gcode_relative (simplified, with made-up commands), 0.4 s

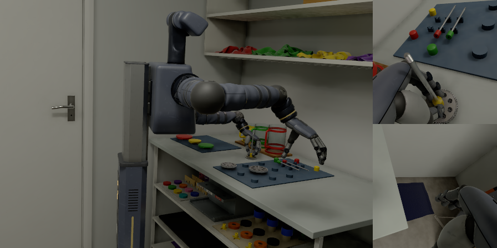R 398 -440 241, 0 0 -100, 87 -50 0, 96, tips 15 -12 123, 21 106 124, 4 106 125, -13 107 122, -28 104 102. L 571 383 27, -17 -29 -94, -86 50 0, 7, tips 15 -36 123, 24 -58 125, 5 -59 124, -10 -42 56, -22 -42 51. Base. Camera -263 -1557 565, 23 96 -19, 97 -22 5

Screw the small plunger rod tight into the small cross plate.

T2 G91 G1 X0.6 Y-0.1 Z0.8 A-0.1 B-0.3 C-11.6 S0.0
